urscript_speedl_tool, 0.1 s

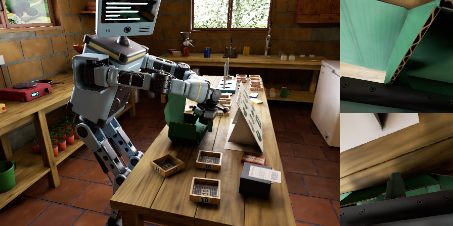R 215 586 1223, -1 100 -2, -40 -2 -92, 0. L 142 626 1419, -37 91 16, -38 1 -93, 2. Base. Camera 1406, -1 37 93, 100 2 0

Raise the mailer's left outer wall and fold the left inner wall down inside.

speedl(in_tool([-0.018, -0.047, -0.009, 0.35, 0.02, 0.00]), a=5) # right
rq_move(255) # right
speedl(in_tool([0.000, 0.000, 0.000, 0.00, 0.00, 0.00]), a=5) # left
rq_move(243) # left
set_base([0.000, 0.000, 0.00])
